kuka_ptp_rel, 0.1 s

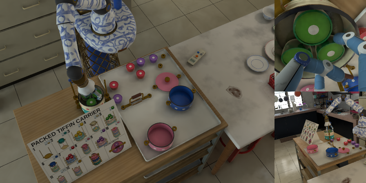R joints 59 45 31 95 -14 54 -121, 454 -246 103, -2 22 -98, -10 97 22, 49, tips 0 29 102, 30 16 148, -30 15 147. Torso joints 581. Base. Camera 1308 -420 1419, -49 25 -84, 46 89 -1

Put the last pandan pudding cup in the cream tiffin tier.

GRIP(33.5)
